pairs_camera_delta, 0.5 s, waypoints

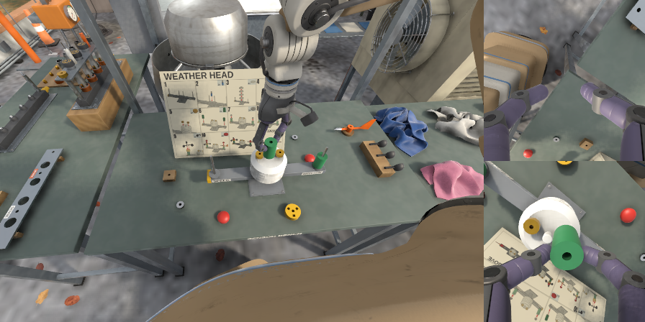R 72 -46 487, 0 60 80, -75 53 -39, 25, tips 0 -19 145, 0 22 146. L -495 153 299, 0 59 81, -67 -60 44, 33, tips 0 25 146, 0 -24 146. Base. Camera 598, 0 -59 -81

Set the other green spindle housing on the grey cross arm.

R: position x=-1 y=+0 z=-1 grip=-15 thumb thumb_x=+0 thumb_y=+20 thumb_z=-9 index index_x=+0 index_y=-29 index_z=-13 | L: position x=-1 y=+1 z=+0 rotation rx=-0.1 ry=+0.0 rz=+0.0 grip=+1 | base forward=+28 left=+47 turn_left=+12.5
